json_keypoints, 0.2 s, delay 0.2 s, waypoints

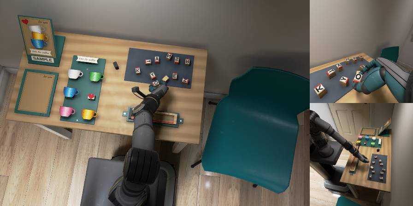R 506 -40 879, 55 32 -77, 50 -87 0, 12, tips 13 22 104, 13 55 105, 6 38 52. Base. Camera 122 -77 2068, 25 2 -97, 13 -99 1
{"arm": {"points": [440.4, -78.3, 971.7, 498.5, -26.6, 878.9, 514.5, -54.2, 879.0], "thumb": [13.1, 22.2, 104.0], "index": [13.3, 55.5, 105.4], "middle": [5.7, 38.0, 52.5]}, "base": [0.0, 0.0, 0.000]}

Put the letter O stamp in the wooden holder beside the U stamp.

{"arm": {"points": [424.4, -89.2, 970.8, 463.7, -24.0, 877.5, 479.3, -36.5, 877.5], "thumb": [14.0, 34.9, 100.5], "index": [14.4, 43.5, 101.5], "middle": [5.7, 37.5, 53.1]}, "base": [0.2, 0.2, -0.001]}
